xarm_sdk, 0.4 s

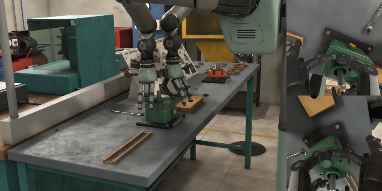R 395 -99 96, 0 0 -100, -94 34 0, 7, tips 0 -14 129, 23 78 145, 0 11 130, -23 79 144. L 467 1 96, 1 0 -100, 29 -96 0, 7, tips 0 14 129, 23 -79 144, 0 -11 130, -23 -82 143. Base. Camera -183 1358 511, 43 -87 -25, -90 -43 -4
right.set_servo_cartesian([395.0, -98.6, 95.7, -179.8, -0.1, -109.9])
right.set_gripper_position(48)
right.move_thumb(0.0, -13.9, 128.8)
right.move_index(23.0, 77.9, 144.8)
right.move_middle(0.0, 10.9, 129.9)
right.move_ring(-23.0, 78.9, 144.3)
left.set_servo_cartesian([466.6, 0.7, 95.8, 180.0, -0.4, 16.9])
left.set_gripper_position(47)
left.move_thumb(0.0, 14.0, 128.9)
left.move_index(23.0, -79.4, 144.4)
left.move_middle(0.0, -10.7, 130.1)
left.move_ring(-23.0, -82.1, 143.5)
base.move(0.0, 0.0, 0.0)

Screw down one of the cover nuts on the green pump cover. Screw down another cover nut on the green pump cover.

right.set_servo_cartesian([394.4, -99.0, 95.1, -179.9, -0.2, -87.3])
right.set_gripper_position(60)
right.move_thumb(0.0, -14.9, 128.8)
right.move_index(23.0, 78.6, 144.6)
right.move_middle(0.0, 11.3, 130.4)
right.move_ring(-23.0, 80.1, 144.2)
left.set_servo_cartesian([465.5, 0.5, 95.0, 179.8, -0.7, 39.0])
left.set_gripper_position(60)
left.move_thumb(0.0, 15.0, 128.9)
left.move_index(23.0, -81.6, 143.4)
left.move_middle(0.0, -11.2, 130.6)
left.move_ring(-23.0, -84.3, 141.9)
base.move(0.0, 0.1, 0.0)
